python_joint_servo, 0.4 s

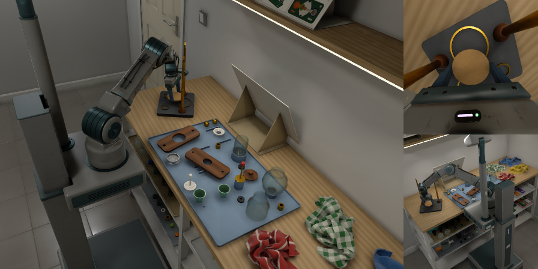R joints -29 61 24 68 -36 60 -68, 565 402 60, 11 -14 -98, -77 -64 0, 87. Torso joints 601. Base. Camera -140 -964 1024, 43 65 -63, 86 -51 7
arm.servo_j([-0.512, 1.058, 0.416, 1.194, -0.633, 1.039, -1.179])
arm.gripper.move(0.087)
torso.move(0.601)
base.move(0.000, 0.000, 0.000)

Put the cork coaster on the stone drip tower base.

arm.servo_j([-0.486, 1.063, 0.413, 1.198, -0.637, 1.026, -1.201])
arm.gripper.move(0.081)
